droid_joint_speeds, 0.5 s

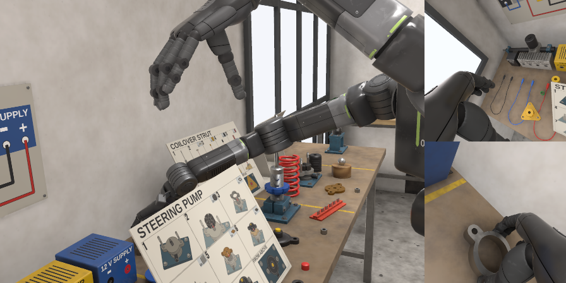R joints 59 47 -70 52 43 -50 58, 604 -509 17, 0 0 -100, 78 -63 0, 69, tips 15 5 125, 24 89 125, 7 89 125, -10 40 61, -21 39 55. L joints 104 3 -50 52 46 -101 35, 615 48 501, 0 0 -100, -100 0 0, 96, tips 15 12 123, 21 -106 124, 4 -106 125, -13 -107 122, -28 -104 102. Torso joints 321. Base. Camera 796 580 567, -33 -91 -23, -93 35 -5

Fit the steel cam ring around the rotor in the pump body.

[0.05, 0.06, 0.02, 0.12, 0.03, -0.10, -0.03, 0.43, 0.000, 0.002, -0.002, 0.000, 0.000, 0.000, 0.000, 0.000, 0.000, 0.000, 0.001, -0.007, -0.002, 0.001, -0.005, 0.00, 0.01, 0.00, 0.01, 0.00, 0.00, 0.00, 0.00, 0.000, 0.000, 0.000, 0.000, 0.000, 0.000, 0.000, 0.000, 0.000, 0.000, 0.000, 0.000, 0.000, 0.000, 0.000, 0.000, 0.000, 0.000, 0.000]
